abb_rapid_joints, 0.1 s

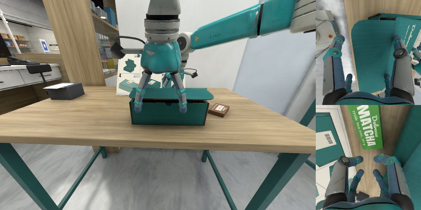R joints 88 27 -82 51 -90 57 91, 675 -97 67, 35 20 -91, -65 76 -8, 37, tips 0 -25 123, 25 0 123, 0 25 123, -25 0 123. L joints 103 23 -84 99 -99 79 137, 433 -33 125, 31 -3 -95, 74 63 23, 126, tips 0 72 124, 73 0 123, 0 -73 123, -72 0 123. Torso joints 368. Base. Head -4 24. Camera 169 -6 213, 91 -7 -41, -7 -100 0
T_ROB_R: MoveAbsJ [87.9,27.5,-82.4,51.4,-90.4,57.1,91.1], vmax, fine, tool0;
T_ROB_R: g_MoveTo 36.5;
T_ROB_R: Set_thumb [0.0,-24.9,123.0];
T_ROB_R: Set_index [25.3,0.0,123.2];
T_ROB_R: Set_middle [0.0,25.1,123.4];
T_ROB_R: Set_ring [-24.9,0.0,123.2];
T_ROB_L: MoveAbsJ [102.6,23.0,-83.5,98.6,-99.5,79.3,137.4], vmax, fine, tool0;
T_ROB_L: g_MoveTo 126.1;
T_ROB_L: Set_thumb [0.0,72.3,123.6];
T_ROB_L: Set_index [72.5,0.0,122.9];
T_ROB_L: Set_middle [0.0,-72.6,123.1];
T_ROB_L: Set_ring [-72.1,0.0,123.1];
Set_torso [367.8];
Set_base [0.0,0.0,0.0];
Set_head [-4.2,24.0];

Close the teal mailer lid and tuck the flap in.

T_ROB_R: MoveAbsJ [88.2,27.8,-82.4,52.0,-90.5,57.1,91.6], vmax, fine, tool0;
T_ROB_R: g_MoveTo 36.3;
T_ROB_R: Set_thumb [0.0,-25.2,122.8];
T_ROB_R: Set_index [25.5,0.0,123.0];
T_ROB_R: Set_middle [0.0,25.2,122.7];
T_ROB_R: Set_ring [-25.1,0.0,122.8];
T_ROB_L: MoveAbsJ [102.9,23.1,-83.3,98.7,-99.3,79.5,137.5], vmax, fine, tool0;
T_ROB_L: Set_thumb [0.0,71.9,123.6];
T_ROB_L: Set_index [72.4,0.0,122.9];
T_ROB_L: Set_middle [0.0,-72.5,123.6];
T_ROB_L: Set_ring [-72.3,0.0,123.0];
Set_torso [366.7];
Set_base [0.2,0.0,0.0];
Set_head [-4.2,24.1];
